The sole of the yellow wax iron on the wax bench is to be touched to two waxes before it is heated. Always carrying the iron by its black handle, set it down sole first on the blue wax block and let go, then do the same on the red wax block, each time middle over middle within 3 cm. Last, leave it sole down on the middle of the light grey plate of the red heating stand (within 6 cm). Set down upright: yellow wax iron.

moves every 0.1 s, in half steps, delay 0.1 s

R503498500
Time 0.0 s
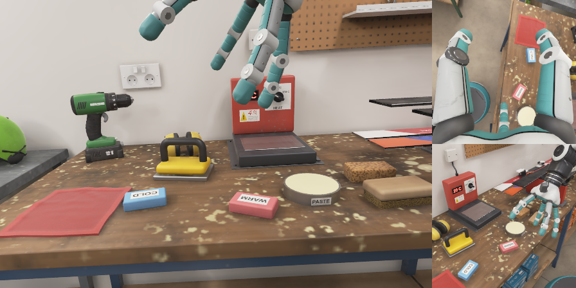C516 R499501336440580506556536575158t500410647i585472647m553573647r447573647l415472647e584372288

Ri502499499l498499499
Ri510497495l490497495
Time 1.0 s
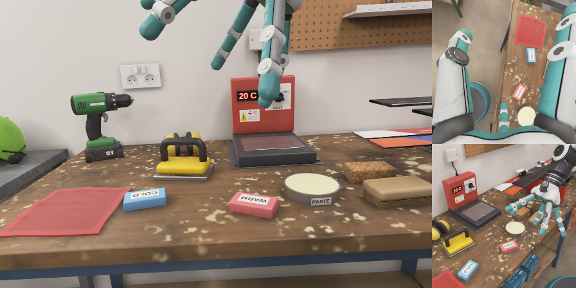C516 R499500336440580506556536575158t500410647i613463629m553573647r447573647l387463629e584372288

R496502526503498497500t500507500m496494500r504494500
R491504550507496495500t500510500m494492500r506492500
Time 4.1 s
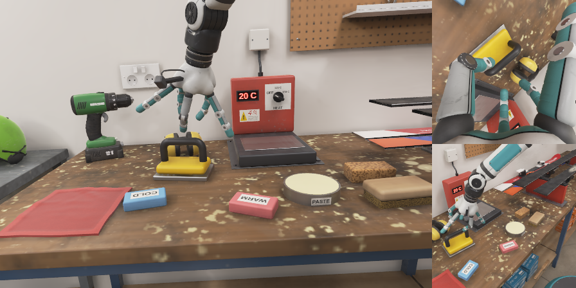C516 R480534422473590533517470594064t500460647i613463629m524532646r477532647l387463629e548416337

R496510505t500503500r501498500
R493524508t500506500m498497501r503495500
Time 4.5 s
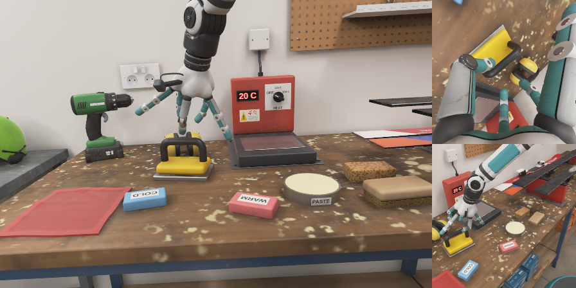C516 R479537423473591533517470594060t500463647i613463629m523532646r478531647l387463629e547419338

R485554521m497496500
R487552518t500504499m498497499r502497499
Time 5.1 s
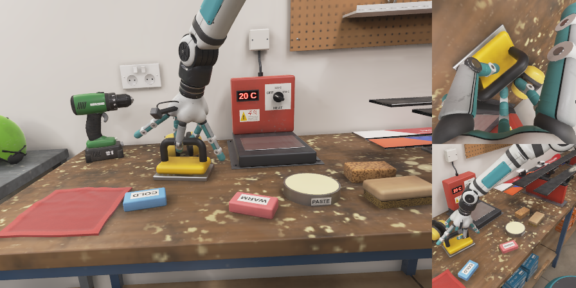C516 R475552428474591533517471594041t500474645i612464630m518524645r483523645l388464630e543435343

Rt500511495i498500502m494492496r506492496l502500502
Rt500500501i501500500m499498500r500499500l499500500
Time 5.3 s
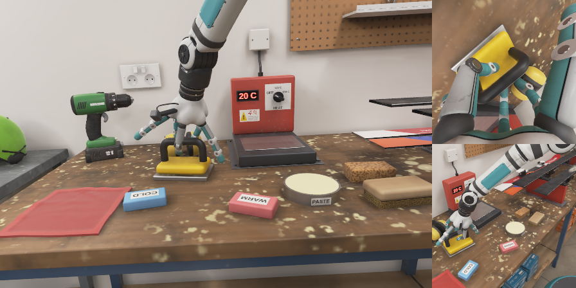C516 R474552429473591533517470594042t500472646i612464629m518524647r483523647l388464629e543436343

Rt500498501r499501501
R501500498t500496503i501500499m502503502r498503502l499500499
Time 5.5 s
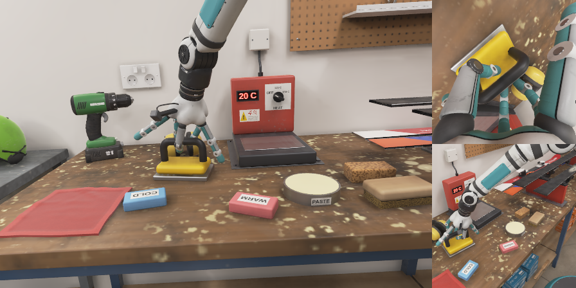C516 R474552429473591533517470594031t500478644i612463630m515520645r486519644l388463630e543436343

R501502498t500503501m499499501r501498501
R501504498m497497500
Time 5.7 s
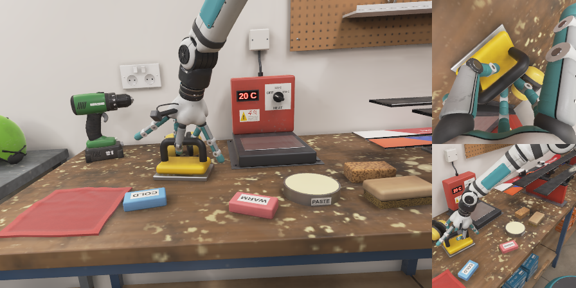C516 R474553429473590533517470594038t500473646i612464630m516522646r484522646l388464630e543436343

Rt500505500m497496500r503496500
Rt500506500m497496500r503496500
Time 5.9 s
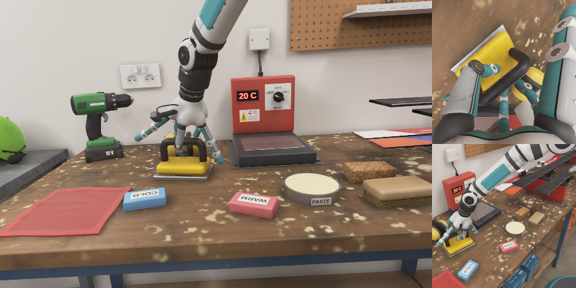C516 R474553429473591533517470594034t500476647i611464631m515521647r485520647l389464631e543437343

Rt500506500m497496500r503496500
Rt500506500m497496500r503496500
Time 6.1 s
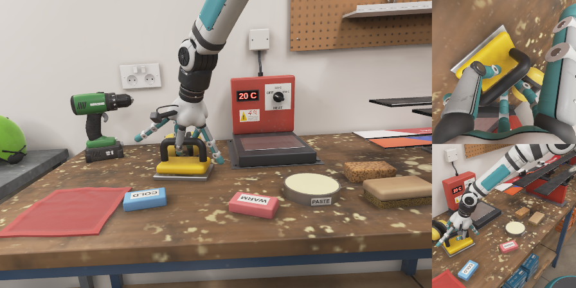C516 R474553429473591533517470594029t500479647i611464631m514519647r487518647l389464631e543437343

Rt500506500m497496500r503496500
Rt500506500m497496500r503496500
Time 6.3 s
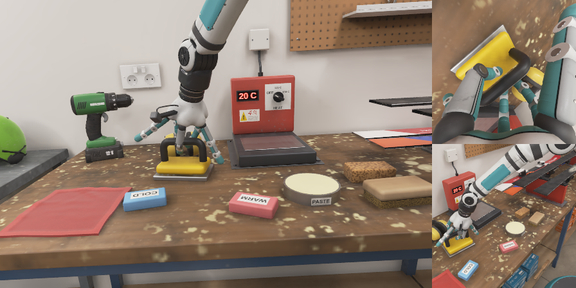C516 R474553429473590533517470594022t500483647i611464631m512517647r488516647l389464631e543437343

Rt500506500m497495500r503496500
Rt500506500m497495500r504496500
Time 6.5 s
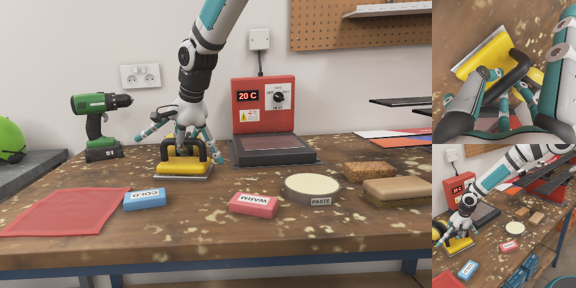C516 R474553429473590533517470594016t500487647i611464631m510515647r490514647l389464631e543437343

Rt500506500m497495500r504495500
Rt500501499m496495499r504495499
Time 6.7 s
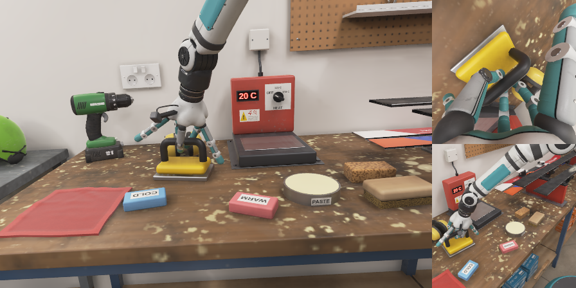C516 R474553429473591533517470594010t500490647i611464631m509512647r492512647l389464631e543437343

Rm496495499r504495499
Rm497497500r505494502
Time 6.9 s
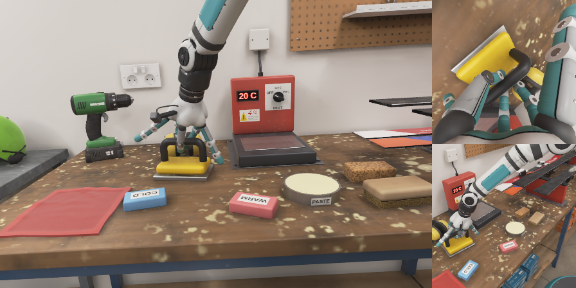C516 R474553429473591533517470594005t500491648i611464631m507509647r493509647l389464631e543437343

R503498500t500503499m498499499
Rt500515492i500499500m492490492r508490491l500499500
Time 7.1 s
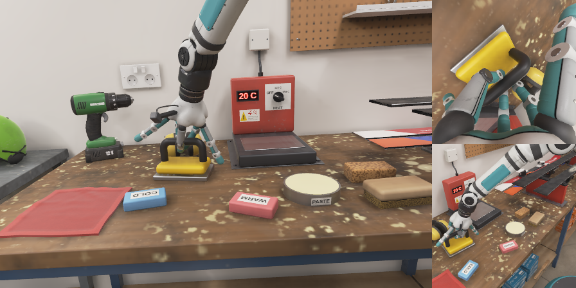C516 R474553429473590533517470594004t500490647i611464631m507508648r494507649l389464631e543437343

Rt500519489i496501503m490487489r511486485l504501503
R501488498t500519487i493502506m489487489r511487484l507502506
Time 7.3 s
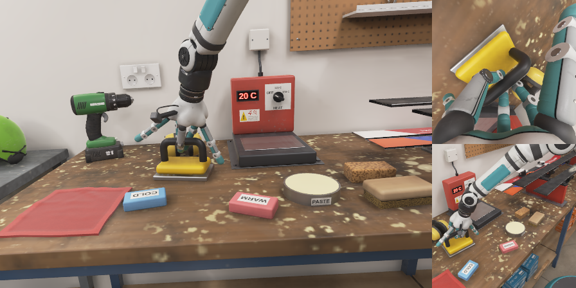C516 R474554429473591533517470594001t500492647i611464631m506507647r495506651l389464631e543437343

R501476498t500520486m488486488r512488486
R501458498t500522483i494502505m487483485r514485484l506502505
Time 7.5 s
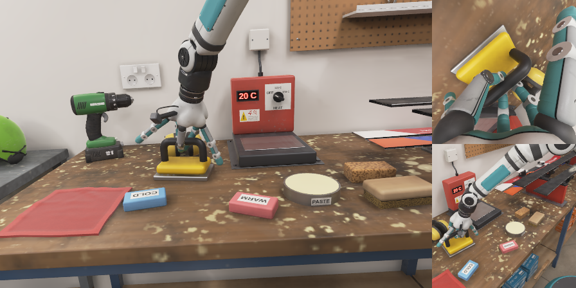C516 R474554429474591533517471594000t500494646i608465634m506506646r494504647l392465634e543437343

R501442493502498501500t500524481i495502504m485481482r516482481l505502504
R496428483502496501500t500526478i496502503m483478479r517480479l504502503
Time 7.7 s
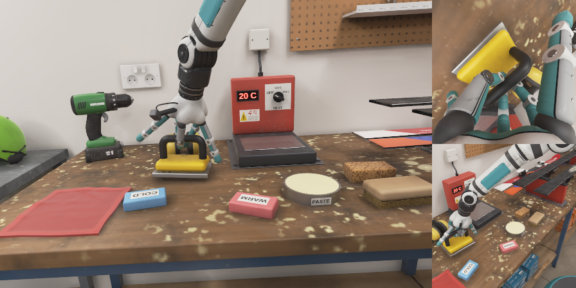C516 R474551429474591533517470594000t500495645i605466636m506506646r494504646l395466636e543435342

R491432468499496502500t500528475i497501502m482477476r519478476l503501502
R482446450497494500500t500528476m482477477
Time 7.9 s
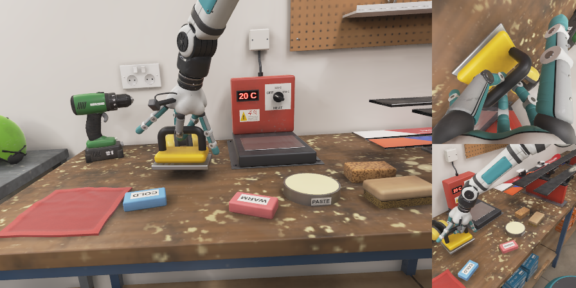C516 R474544427473590533515470594000t500495645i602467639m505506645r494504646l398467639e544429341

R475464434498490499500i498501501l502501501
R469478420500488500500t500528475i497501502m483478478r519479477l503501502
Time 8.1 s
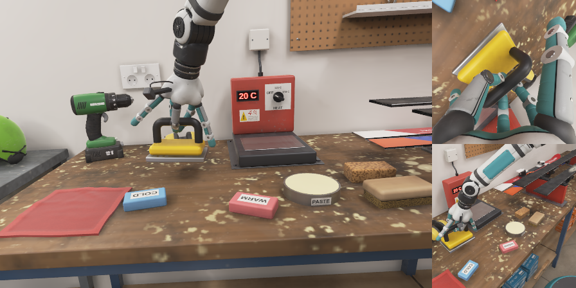C516 R472539422472590532514471595000t500496644i600468640m505505645r494504646l400468640e544423338

R467488413500486500500i497501502l503501502
R467494413500486500500i496501502l504501502
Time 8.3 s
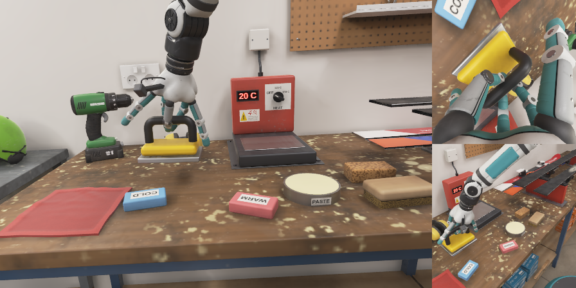C516 R468537414471590531509470595000t500496644i598468641m505505645r494504646l402468641e543419334

R468494417500488500500i498501501l502501501
R475494431499490502500i498500501l502500501
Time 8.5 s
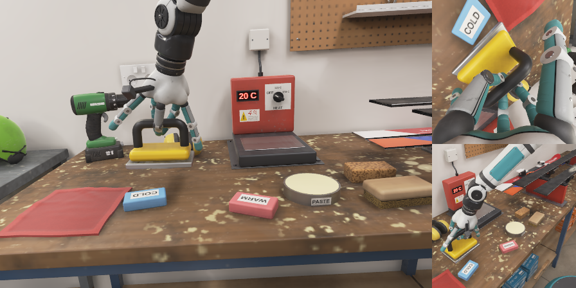C516 R464537405469590530504470595000t500496644i596469642m505505645r494504646l404469642e541416330

R482496445499492502500i497501501l503501501
R489496464500494500500
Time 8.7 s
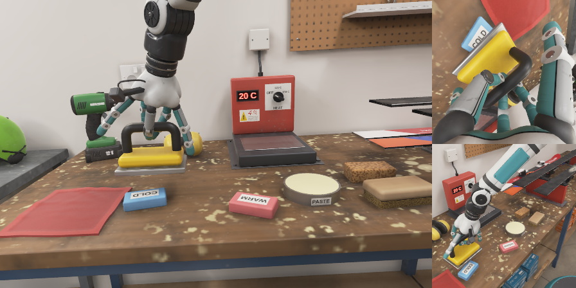C516 R461537397468590529501470595000t500496644i595469643m505505645r494504646l405469643e540414327

R495496478498496499500
Ri497501501l503501501
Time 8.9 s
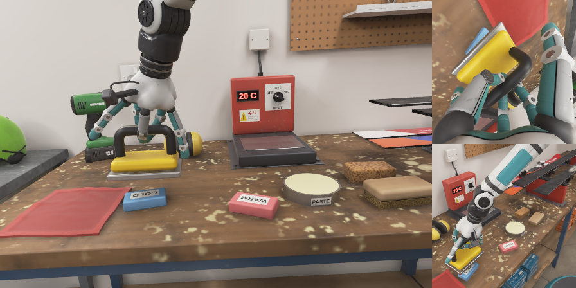C516 R459537392467590528498470595000t500496644i592470644m505505645r494504646l408470644e539413325

hold
hold
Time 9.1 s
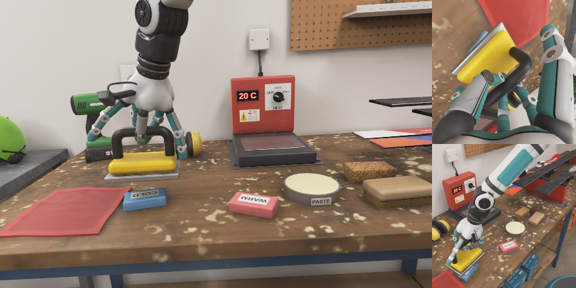C516 R459538391467590527498470595000t500496644i591470644m505505645r494504646l409470644e538413325

hold
R501496490500498500500
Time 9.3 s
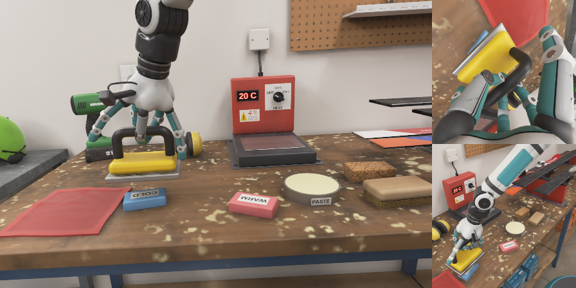C516 R459538391467590527498470596000t500496644i590471645m505505645r494504646l410471645e538413325

R497502482
R497518482500498500500
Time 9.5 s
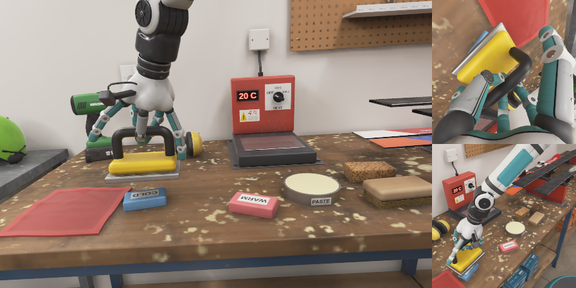C516 R458538391467590527497470595000t500496644i590471645m505505645r494504646l410471645e538413325

R499532486500498500500
R499534492
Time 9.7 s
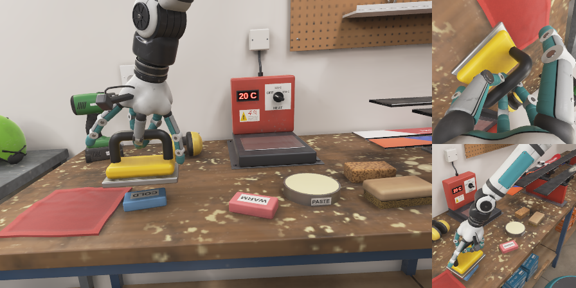C516 R458540389467591527496470595000t500496644i590471645m505505645r494504646l410471645e537414324

R500524497
R503514500
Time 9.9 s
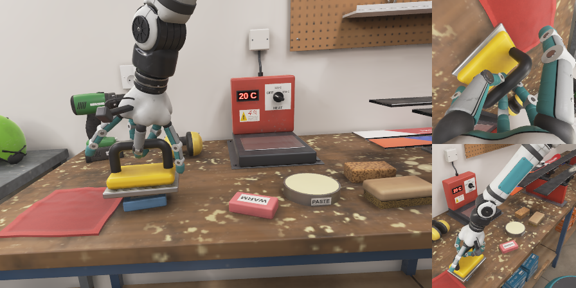C516 R457545388467591527496470595000t500496644i590471645m505505645r494504646l410471645e536417325

R504512501t500522482m486482484r515483483
R506506500t500508495m495494495r505494495
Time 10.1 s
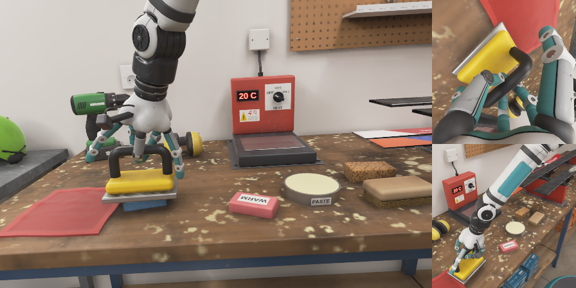C516 R457547388467590527496470595000t500496644i590471645m505505645r494504646l410471645e535419325

Rt500499500m500501500r500501500
R504498498
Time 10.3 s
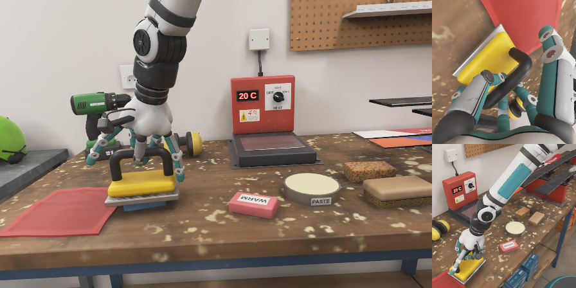C516 R457548388467590527496470595000t500496644i590471645m505506645r494504646l410471645e535419326

Rt500499499m500500499r500500499
Rt500496500i509497496m501502499r499503499l491497496
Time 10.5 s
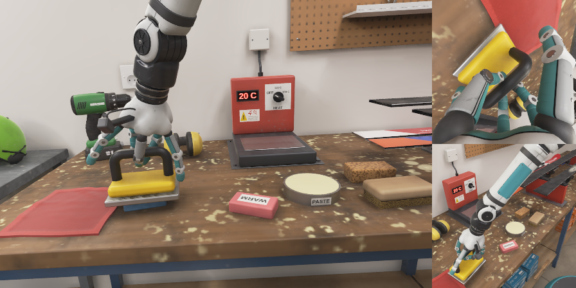C516 R457548388467590527496470595001t500494645i590471645m506507646r493506647l410471645e535419326

Rt500491501i516495491m504506500r497507499l484495491
Rt500488502i515495490m506509501r496510500l485495490
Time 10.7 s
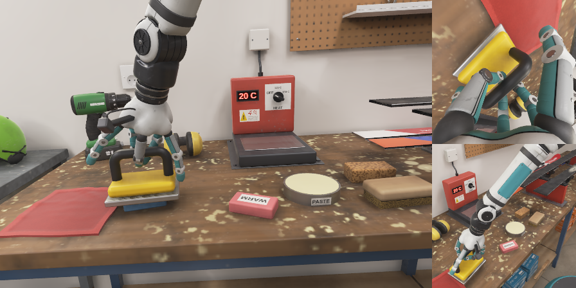C516 R457548388467590527496470595002t500493644i592470644m507508645r492506646l408470644e535420326

Rt500487502i511497492m507510501r494511501l489497492
Rt500487501i509497492m507511501r493511501l491497492
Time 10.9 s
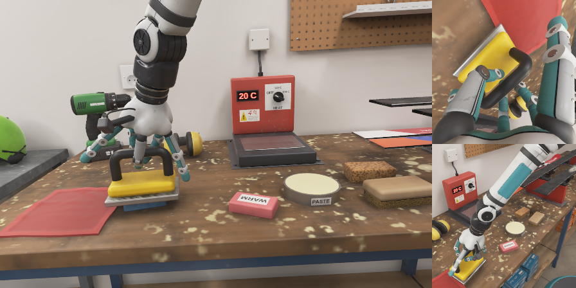C516 R457548388467590527496470595013t500486645i603467638m509512645r491511645l397467638e535420326

Rt500488501i507498494m507510501r493510501l493498494
Rt500492500
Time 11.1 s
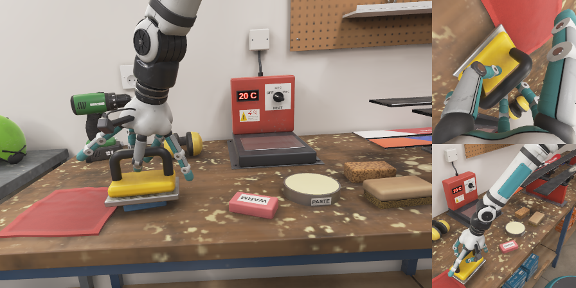C516 R457548388467591527496470595028t500478646i608465633m513518646r487517646l392465633e535420326

Rm502504500
hold
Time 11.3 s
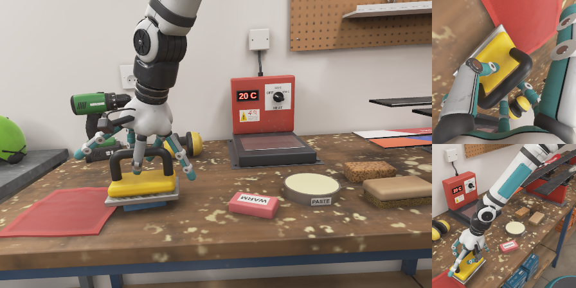C516 R457549388467591527496470595042t500471647i612464630m517523647r483523647l389464630e535420326

hold
hold
R504494501t500501500m500499500r502498500
